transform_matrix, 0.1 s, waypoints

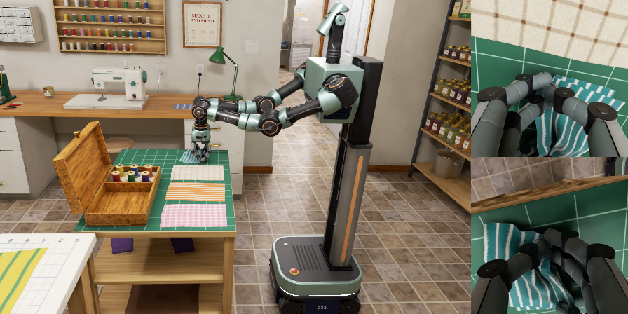R 644 -52 878, 1 2 -100, -99 16 -1, 0, tips 0 -8 146, 12 2 146, -12 3 148. L 643 60 882, 1 -1 -100, 99 14 0, 0, tips 0 1 142, 12 -6 145, -12 5 144. Base. Camera 602 1663 1582, -7 -92 -40, -100 6 3
right matrix: -0.164 -0.986 0.010 0.644 -0.986 0.165 0.024 -0.052 -0.025 -0.006 -1.000 0.878; gripper: 0.000; thumb: 0.000 -0.008 0.146; index: 0.012 0.002 0.146; middle: -0.012 0.003 0.148
left matrix: -0.140 0.990 0.005 0.643 0.990 0.141 -0.015 0.060 -0.015 0.003 -1.000 0.882; gripper: 0.000; thumb: 0.000 0.001 0.142; index: 0.012 -0.006 0.145; middle: -0.012 0.005 0.144
base: 0.000 0.000 0.000

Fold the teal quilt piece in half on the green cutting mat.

right matrix: -0.164 -0.986 0.005 0.643 -0.986 0.164 0.025 -0.051 -0.025 -0.001 -1.000 0.888; gripper: 0.001; thumb: 0.000 0.016 0.133; index: 0.012 -0.012 0.138; middle: -0.012 -0.016 0.137
left matrix: -0.141 0.990 0.005 0.644 0.990 0.141 -0.013 0.061 -0.014 0.003 -1.000 0.894; thumb: 0.000 -0.013 0.134; index: 0.012 0.005 0.140; middle: -0.012 0.016 0.138
base: 0.000 0.001 0.000
